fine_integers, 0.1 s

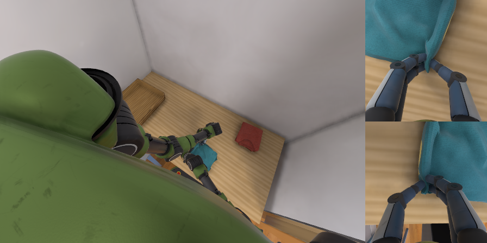R 281 99 29, 31 -3 -95, 8 -100 6, 2, tips 0 -11 147, 12 7 148, -12 10 148. L 415 83 29, -21 -9 -97, -8 99 -7, 2, tips 0 13 147, 12 -6 147, -12 -5 147. Base. Camera 85 34 991, 38 25 -89, 55 -84 0
28075,9908,2911,30572,1398,4869,172,0,-1055,14697,1152,680,14780,-1152,974,14768,41538,8344,2938,1053,-29177,1177,177,0,1331,14657,1152,-603,14746,-1152,-509,14748,0,0,0

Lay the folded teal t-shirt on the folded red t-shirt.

28073,9854,2970,30575,1399,4871,0,0,1700,13137,1151,-1322,13678,-1152,-1258,13688,41523,8280,3082,911,-29132,1340,0,0,-1423,13175,1152,1403,13662,-1151,1491,13666,0,-17,0
